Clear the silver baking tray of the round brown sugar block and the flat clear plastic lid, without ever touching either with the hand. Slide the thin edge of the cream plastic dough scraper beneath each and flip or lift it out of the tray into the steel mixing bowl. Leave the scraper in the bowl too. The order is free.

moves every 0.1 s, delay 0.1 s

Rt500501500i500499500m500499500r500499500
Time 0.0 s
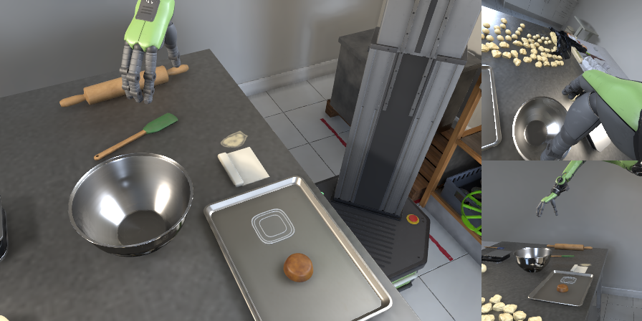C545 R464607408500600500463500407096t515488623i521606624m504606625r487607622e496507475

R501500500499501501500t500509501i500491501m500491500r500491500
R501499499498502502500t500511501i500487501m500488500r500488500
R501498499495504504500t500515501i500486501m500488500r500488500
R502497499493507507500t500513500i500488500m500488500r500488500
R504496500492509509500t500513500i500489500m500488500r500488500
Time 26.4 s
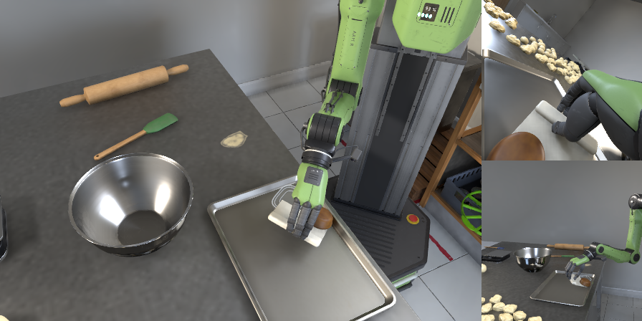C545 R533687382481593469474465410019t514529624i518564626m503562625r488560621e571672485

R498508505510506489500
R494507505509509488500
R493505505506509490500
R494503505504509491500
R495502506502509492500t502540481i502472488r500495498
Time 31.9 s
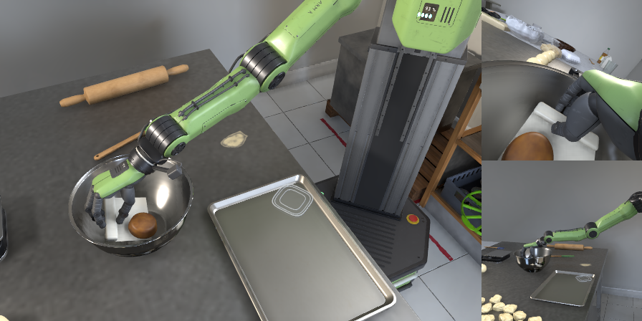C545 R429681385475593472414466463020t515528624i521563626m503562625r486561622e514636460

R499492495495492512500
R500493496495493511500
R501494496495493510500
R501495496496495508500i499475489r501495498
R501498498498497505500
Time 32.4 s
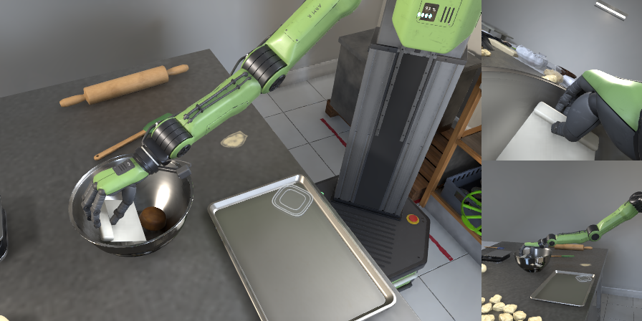C545 R428677383462584461428447456020t515528624i522563626m503562625r486561622e514640465

Ri498476490
Ri495479491
hold
Ri497477491
R500498500t504541480i498475489m501490496
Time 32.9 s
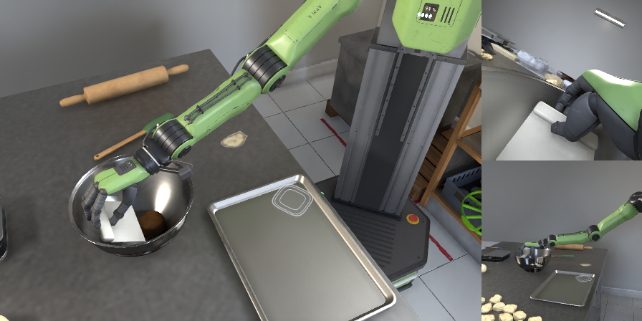C545 R428677382461583460429445455020t516528624i523564626m503562625r486561621e514640465

R501494499
R502488500501501500500
R504478502502502498500
R506468503502504497500
R510462504502505497500
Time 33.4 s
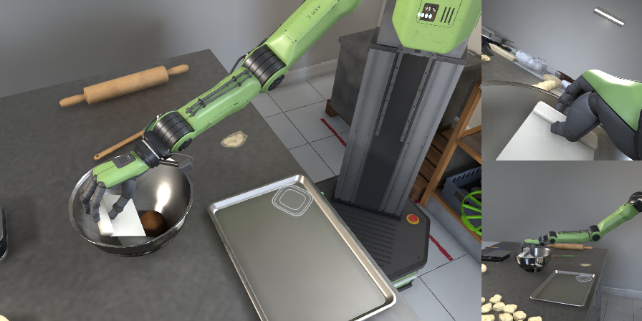C545 R429668383462584463427448457019t516528624i523563626m504562625r486561621e514641468

R513460505502505496500
R518461505502505497500
R523464503501503497500
R532472498501500498500
R540480493500497499500
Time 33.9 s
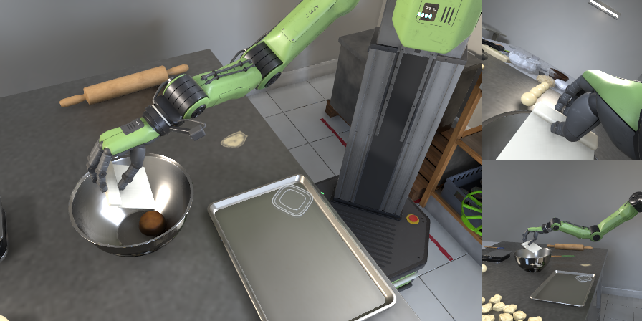C545 R440649385464587467421453460019t516528624i523563626m504562625r486561621e513642472

R547488490499495499500
R550492489498493499500
R551498490498492499500
R552503491498491499500
R552508492497491499500
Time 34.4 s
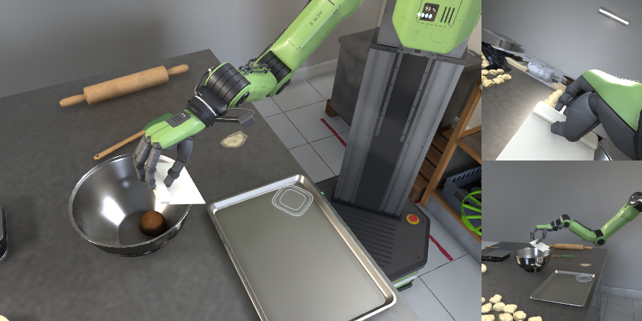C545 R467646380470587460426452452019t516528624i523563626m504562625r486561621e521650473

R551511494497491498500
R551514495497491498500t503541480i497474489r501494498
R550516496497491498500
R550518498496491497500
R550519499496491497500i493477490
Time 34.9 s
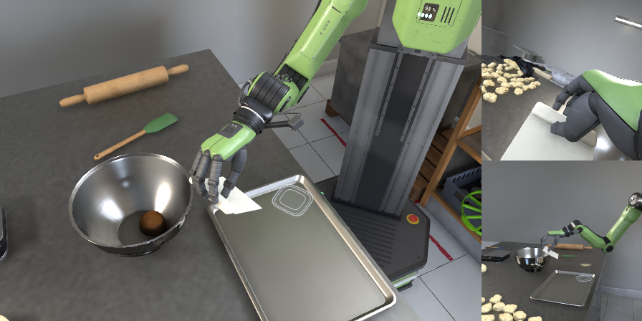C545 R493653378481585451434452443019t515527624i528561625m504562625r487562622e535661478

R550520500496491497500i492479491r501492497
R549520501496491497500
R549521502496492497500t503541480i498475489
R549521503496492497500i500473488r501495498
R548522504496493497500
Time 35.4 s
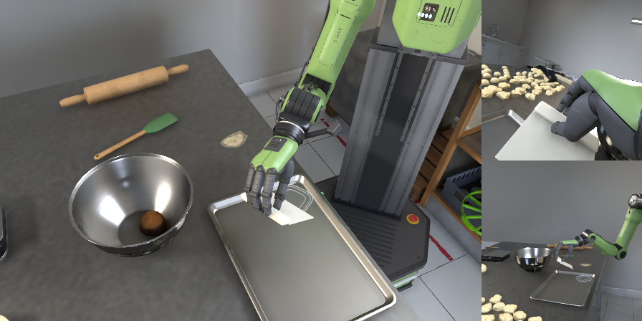C545 R520664378493581442441450437019t515528624i520564626m503562625r487560621e555670485

R547523504497494497500
R545524505497495497500i496475489
R541523505497496498500
R531518504498498499500i495477490
R520512503499499499500
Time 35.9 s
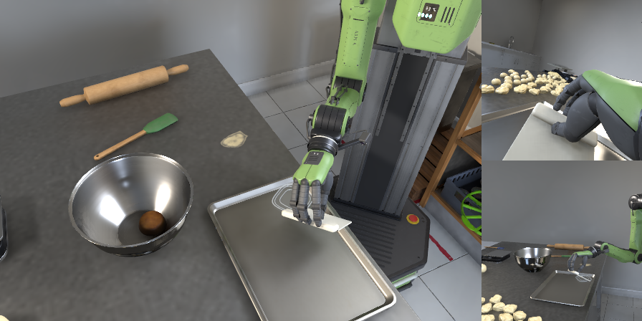C545 R541675381501578438444449435019t514527624i526562625m504562625r487562622e579673492

R510506501
Rt505541481
hold
hold
R500504500500500499500
R500508502500501498500
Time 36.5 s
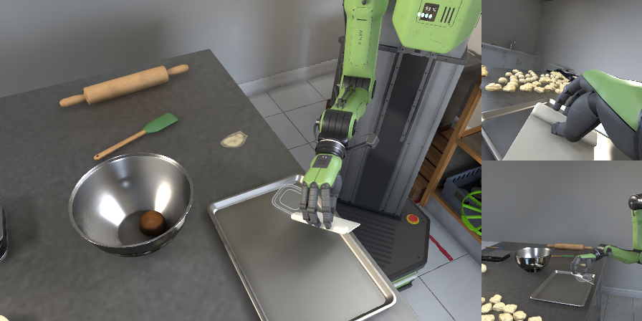C545 R544677381502578437444449435020t515527624i526562625m504562625r487562622e582673493

R498509507500501497500
R495508512500502498500
R492504514t506541481i494476489
R491501514500501500500
R492499512500501500500
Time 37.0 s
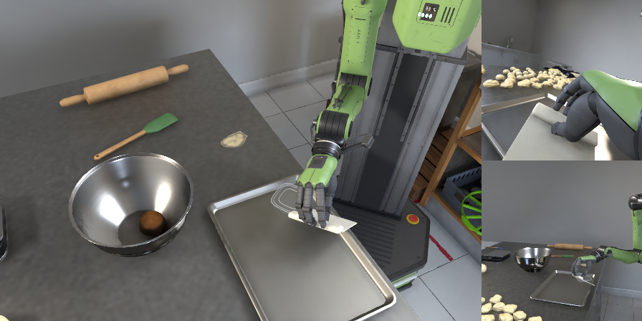C545 R541681386502578437441451437020t515528624i519563625m504562625r487560621e579673500

R493497507t505542479i504474489
R494494498503499502500t504543478i504473489
R491492491507498503500i505472488
R479494488511499503500t503543478m502491496r500498500
R467498491513501503500t503542479m501490496
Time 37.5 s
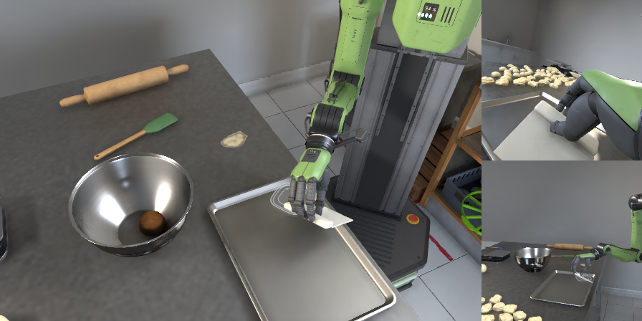C545 R537678386500582443442453433019t517528624i520564626m504561625r487559621e571673495

R461503496513503502500
R462507500512505501500
R463508502510506500500
R465506503509506500500t501542479r501496499
R471504503507505501500
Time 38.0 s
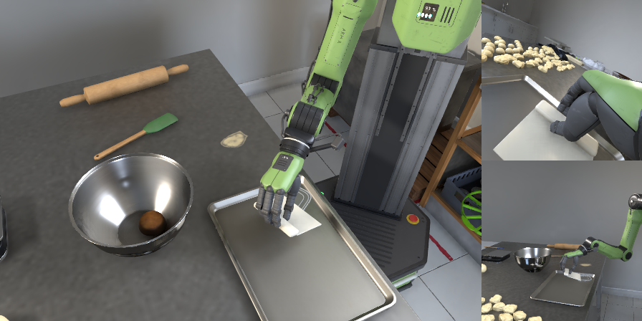C545 R517682386495592462438467429019t517529624i518564626m504561625r487558621e553670488

R478502503505504500500
R488501502503503500500
hold
hold
Rt501541480i502472488
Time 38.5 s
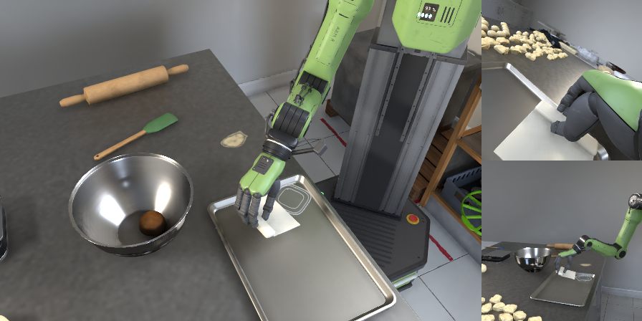C545 R509683387493595468434472430019t516529624i518564626m504562625r488558621e549669486

Rt500539481i502473488m501491496
R505499499499499501500t499536484i501475490m501492497
R512499497497497501500t499534485i500477491m500492497
R520498495495495501500t500533487i500478492m500493497
R527497494494493502500t500531487
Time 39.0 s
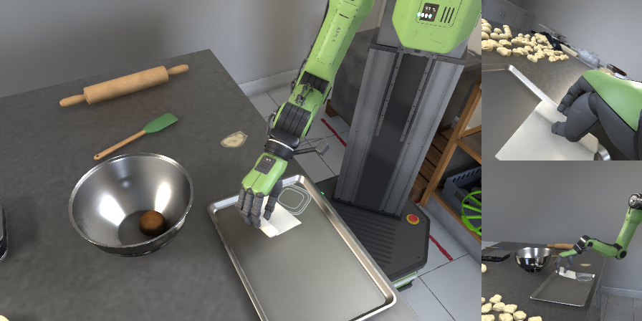C545 R513682386494594465436469429020t514528624i520564626m504562625r487560622e552670487

R530495494493493502500t500531488i499480493
R531494494492493502500r500494498
R531494495491494502500t501530488m500494497
R531496496491494502500i500481493
R531497497490495502500
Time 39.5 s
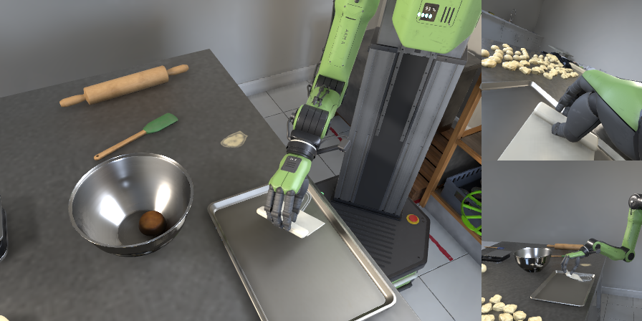C545 R528679382495587452447457427020t514527624i521563626m504562625r487560622e567673490

R530498497490497502500
R525499499492498502500
R517499499494499501500
R509499499
Rt501530489i498482493m500494498
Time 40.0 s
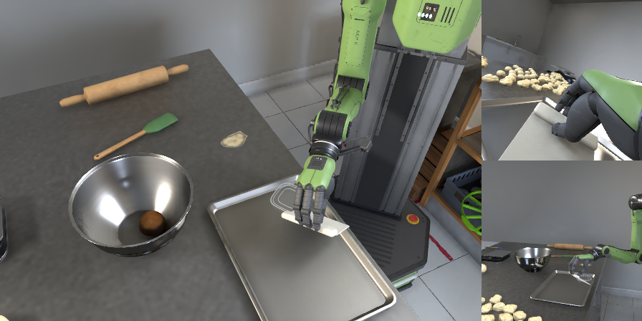C545 R540678381494579439452445432020t514527624i522563626m504562625r487560622e580673493

hold
hold
R503502501499501497500
R505504503497502494500
R502506508497502494500
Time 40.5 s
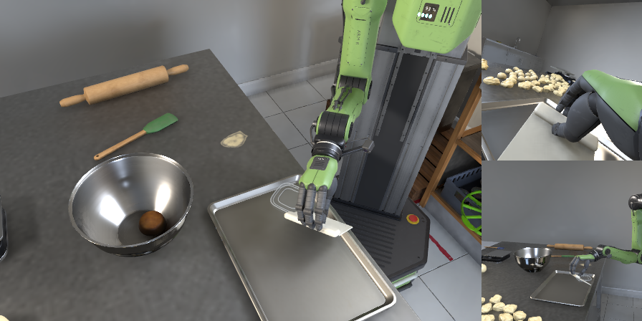C545 R541679381496579438449445433020t514527624i520563626m504562625r487560622e581673494

R497506512499502496500
R493503514t502530489
R492502514500501500500
R493501512
R494500509
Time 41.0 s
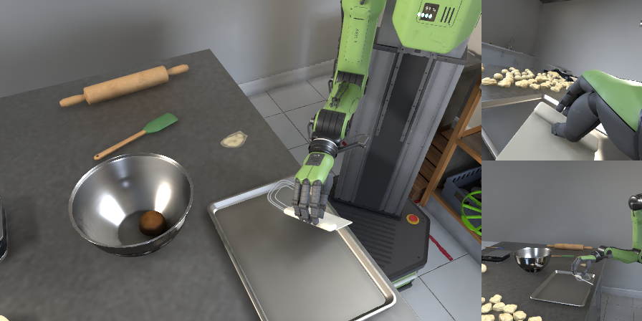C545 R539681387498578437445446436020t514527624i520563626m504562625r487560622e577673502

R497500505
R499500502
R500500500500500500500
hold
hold
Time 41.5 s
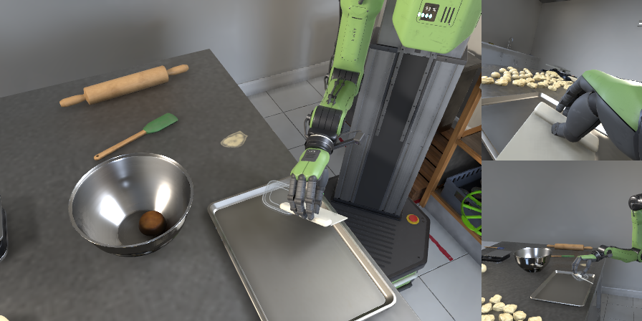C545 R538681389497578437445447436020t514527624i520563626m504562625r487560622e576673503

R497500501
R495500503
R493500504
R494499503500500500500
R499495499501500501500
R501491494503499502500
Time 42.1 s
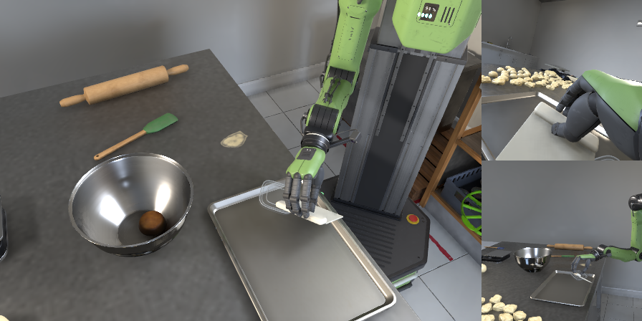C545 R535680391497578437444447436020t514527624i520563626m504562625r487560622e573673504

R490492489507500502500
R475495486510501502500
R465499487511503501500
R462502490510504501500
R462504493509505500500
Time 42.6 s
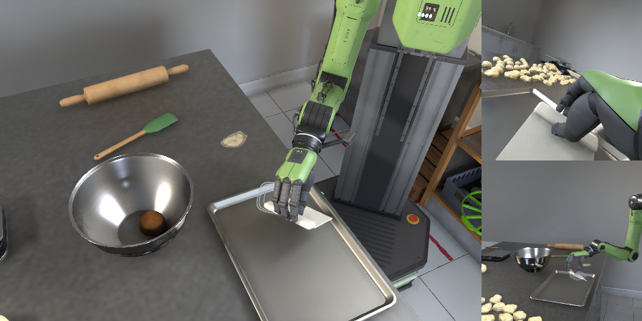C545 R525678385494586450444455430020t514527624i520563626m504562625r487560622e560672493

R463507495508506500500
R463507497507506500500
R463506498506506500500
R467504500505506500500
R473502501504505501500
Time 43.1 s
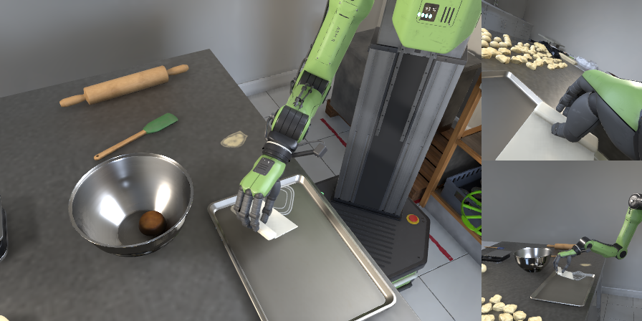C545 R505682384489592463437465431020t514527624i520563626m504562625r487560622e546668486

R484500501503503501500
hold
hold
hold
R498507497501500500500
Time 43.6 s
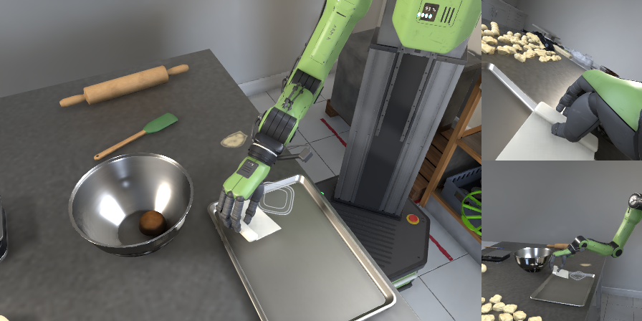C545 R500683384488593466434467432020t514527624i520563626m504562625r487560622e543666485

R497514495502500499500
R499519494504501497500
R503520497504501496500
R515514504504500496500
R528508510504498495500
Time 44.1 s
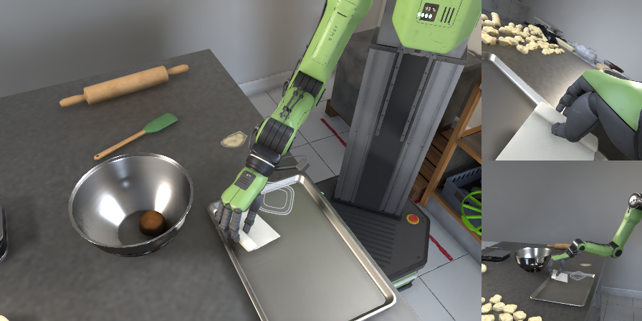C545 R500691382492595471433474431020t514528624i520563626m504562625r487560622e546667482

R537505513503496496500t503529489r501493497
R540504513502494497500
R539503512502494498500
R534502510502494498500
R520502506
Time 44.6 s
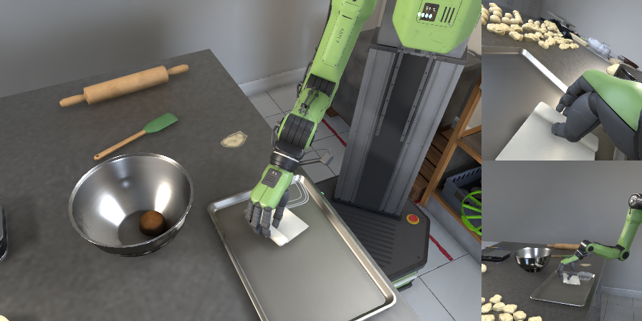C545 R520693389500597476437482424020t515528624i520564626m504562625r487560622e558671487

R507501502
hold
hold
R501500497499499501500
R501500494
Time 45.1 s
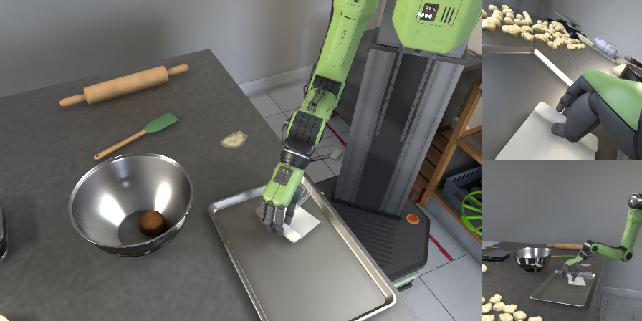C545 R523693390501597477439483423020t515528624i520564626m504562625r487560622e559671487

R501499491499499500500
R501499489498499500500
R501500490
R501499493
hold
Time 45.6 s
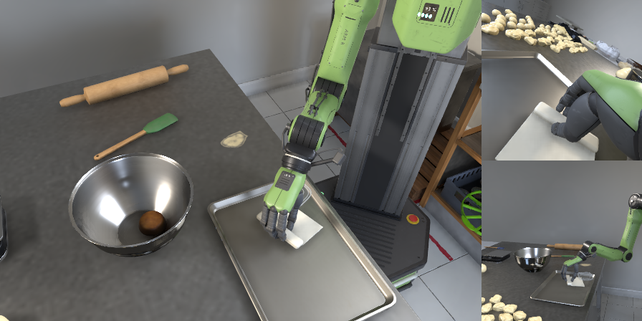C545 R524693385502597476441481422020t515528624i520564626m504562625r487559622e560671483

R500500499
hold
hold
R501500504
R503501509499501500500
R504501514500502499500t501529489i501481493r501495498
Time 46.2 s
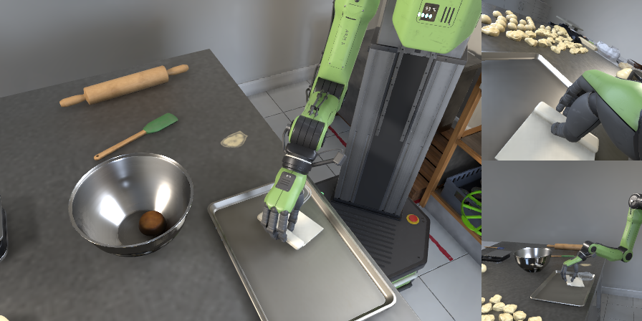C545 R525693386502597475440481422020t515528624i520564626m504562625r487559621e561671485

R504500517500502499500
R503499518499503498500
R503499518498504497500t501529490i499482494
R503499516498505497500
R502499512498504497500
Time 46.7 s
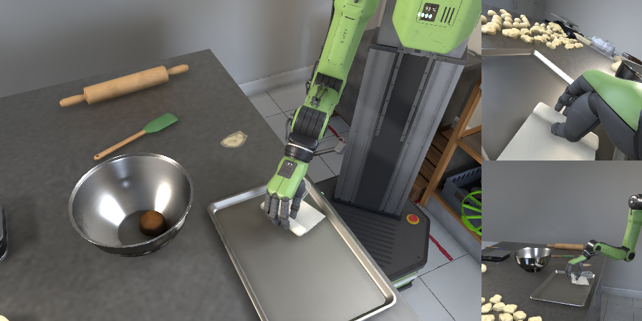C545 R527692395504596473435482426020t515527624i523563626m504562625r487560622e561672494

R501499506498503498500
hold
hold
R500500502500501499500
R500499503499502498500
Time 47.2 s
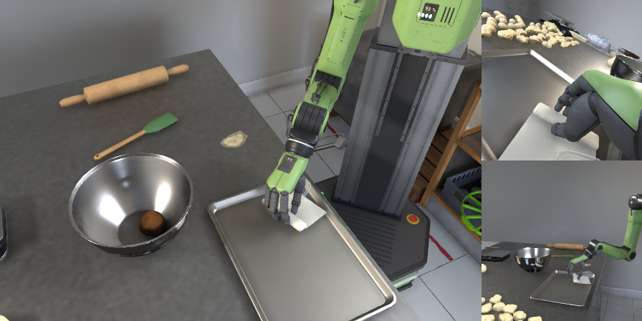C545 R527692397506596472432483429020t515527624i523563626m504562625r487560622e561672496

R500499505499504497500
R499499505500505496500
R498500503503504496500
R497500500505503496500
R498499496508502497500
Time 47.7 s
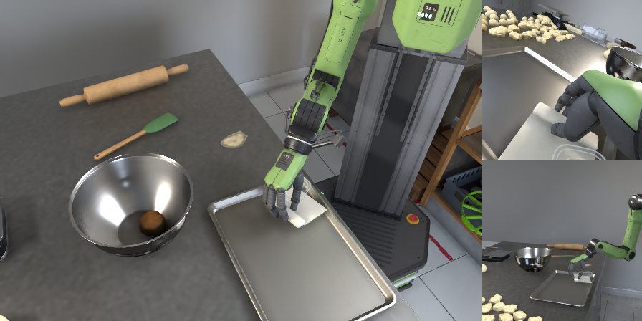C545 R526692399510596474426490433020t515527624i523563626m504562625r487560622e559672495

R499496493509500498500t502530489i498483494
R499491488509498498500
R499488484508498498500
R499487485505499498500
R499490489503499499500
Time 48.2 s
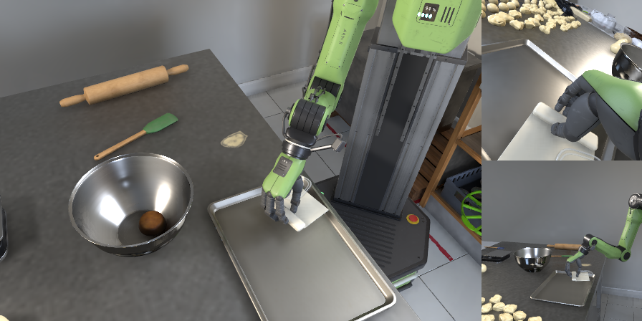C545 R526687393515598488427503431020t515527624i523563626m504562625r487560622e557670480

R500494495
hold
R500500500
hold
R499499499t503530489
R496497497501501500500
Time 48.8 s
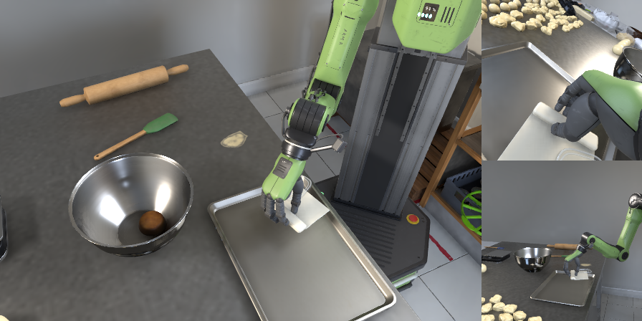C545 R526686392515598489428504431020t515527624i523563626m504562625r487560622e556669478

R492494495501502500500
R486488490501504500500
R479483486502506499500
R473478482502507499500
R468475481502508499500
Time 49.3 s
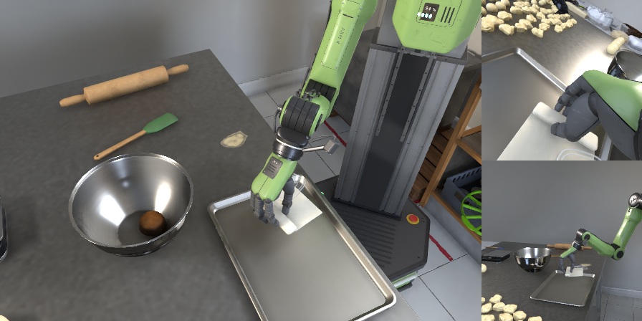C545 R517679386515598491422506437020t515527624i523563626m504562625r487560622e549664468

R466473482502509499500
R465473483502509499500
R465473484502508500500
R464474486501508500500
R462476487500508500500
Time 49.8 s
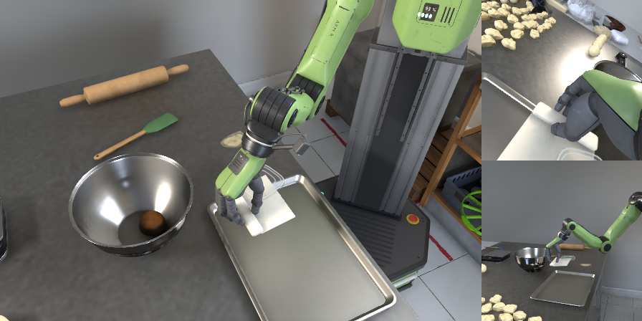C545 R498665377516598492414510451020t515527624i523563626m504562625r487560622e536651454

R460479489500508500500
R459482491500508500500t504530489i498482493
R457485493500508500500
R455489495500507501500
R454492498500507501500
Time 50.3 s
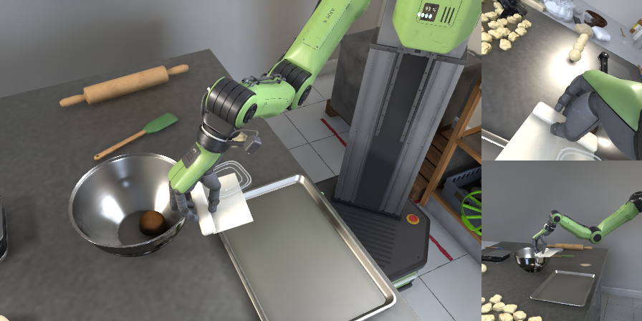C545 R476656372515598490407510464020t516527624i522563626m504562625r487559621e525635446

R454495502500507501500
R454497505499506501500
R454499509500505501500
R456501512500504501500
R457504516500504501500
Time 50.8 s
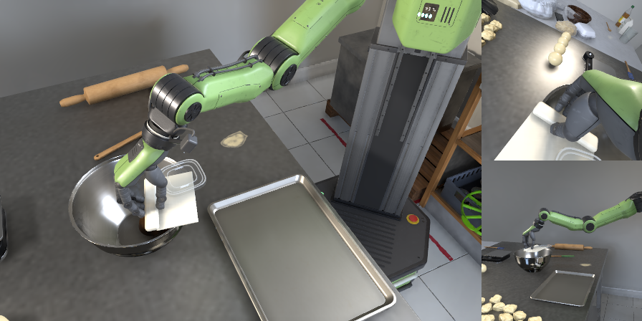C545 R451655375513599489404510474020t516527624i522563626m504562625r488559621e515618443

R460507519500503502500
R466512520500501504500
R472518519499500505500
R480523513499499508500
R487526507498497511500
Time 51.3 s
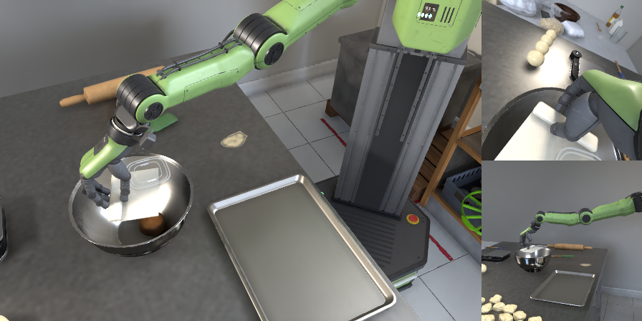C545 R434663384506599488403502475020t516527624i522563626m504562625r488559621e509612446

R494528501497494513500
R497524498496492514500
R498518496496491515500
R497512496495491515500
R496504495494492514500
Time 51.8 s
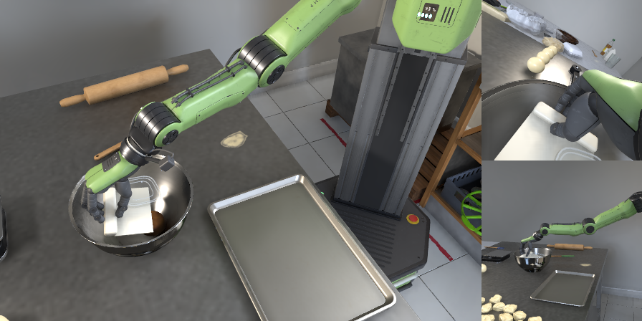C545 R430674383482596480410476463020t516527624i522563626m504562625r488559621e512629455

R496498495493493514500t502531488i498482493m500495498
R497492495492492514500
R499489496492492514500
R501488496493493512500
R501489497494494510500
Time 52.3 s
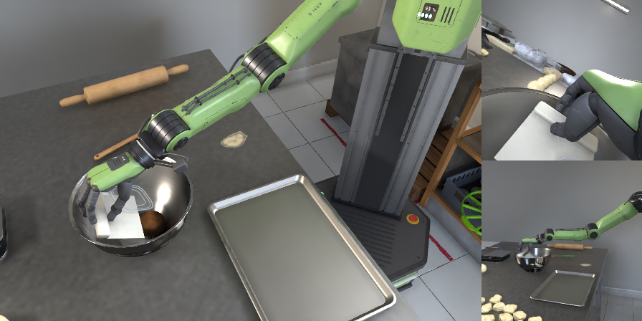C545 R428670380463586464426450456020t516527624i521563626m504562625r487559621e514637462

R501492497496496508500
R501495498498497505500
Rt501530489
hold
hold
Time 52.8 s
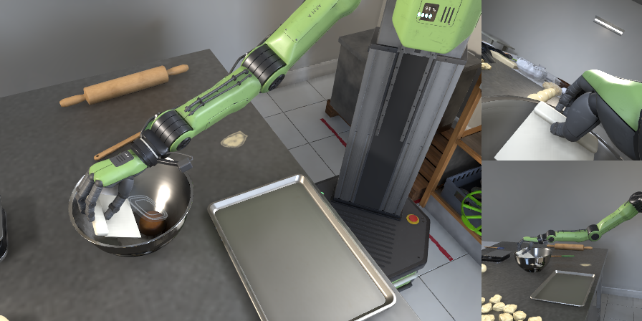C545 R428667379458581459432442455020t516527624i521563626m504562625r487559621e514639464

R497497500500500501500
R494494500
R492493501501501502500
R493494501
R496496500
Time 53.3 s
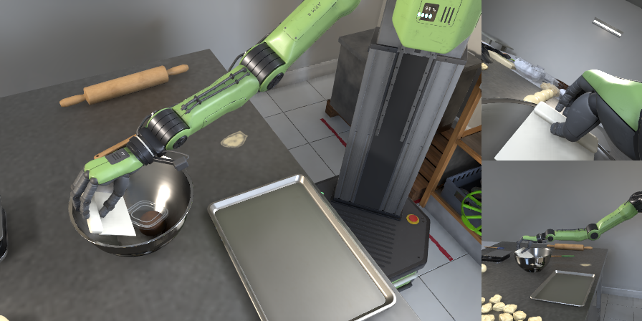C545 R425665379456581460433441455020t516527624i521563626m504562625r487559621e513637463

R499498500
hold
hold
hold
hold
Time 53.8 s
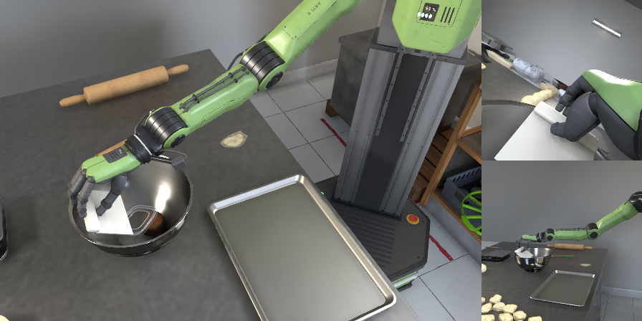C545 R425664379456581460433441455020t516527624i521563626m504562625r487559621e513636463

hold
hold
Rt500530489
hold
hold
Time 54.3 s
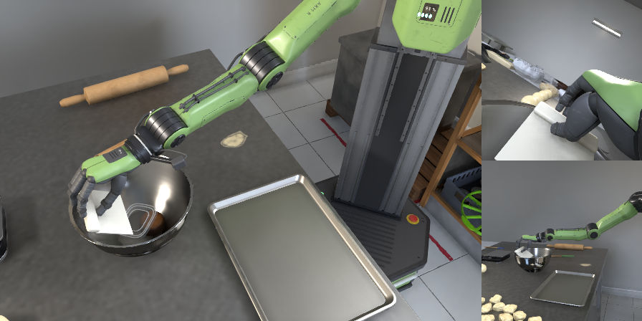C545 R425664379456581460433441455020t515527624i521563626m504562625r487559621e513636463

hold
hold
hold
R502503502501501499500
R503507504502502497500
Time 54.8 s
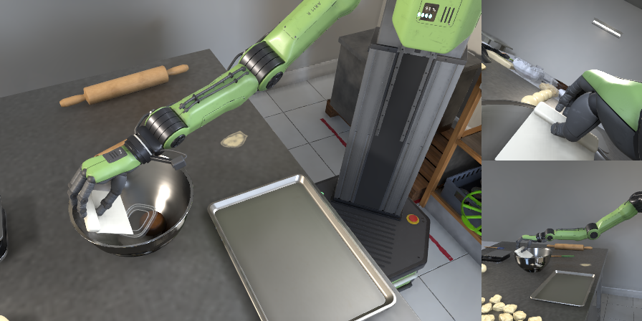C545 R425665380457581461433442455020t515527624i521563626m504562625r487559621e513637463

R505512507503504493500
R508516509504506490500
R510518510505507487500
R509517509505508486500
R508515507505509486500
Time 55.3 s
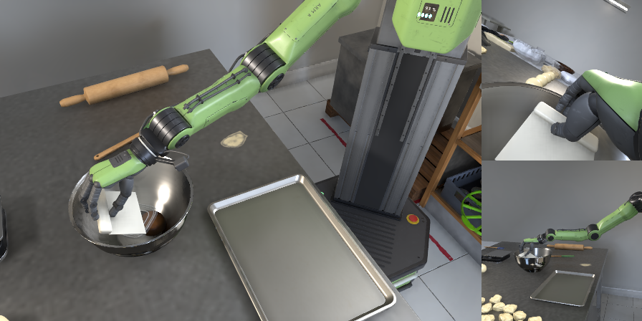C545 R429674385470591471418459459020t515527624i521563626m504562625r487559621e514638464

R507514505504509486500
R505513504503509488500
R504511504503508489500
R504510504503508489500
R503509503502507490500
